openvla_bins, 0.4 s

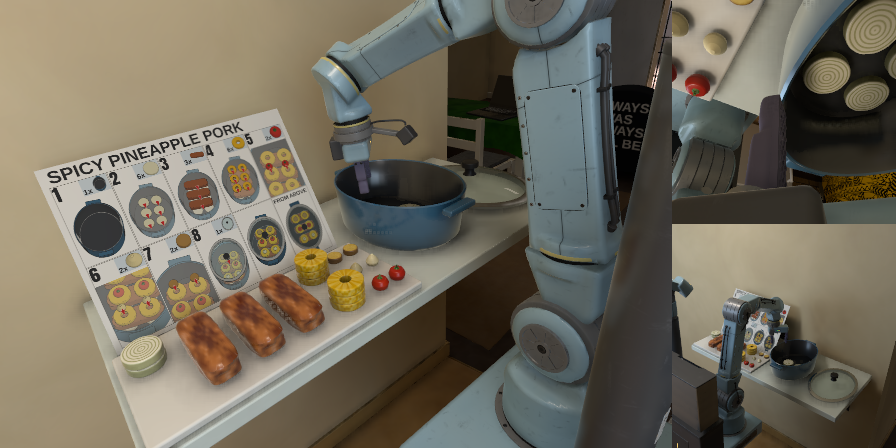R 50 -70 762, 21 87 44, 12 -47 88, 64. Camera 432, -11 -88 -46

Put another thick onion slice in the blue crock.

76 164 85 129 122 140 227
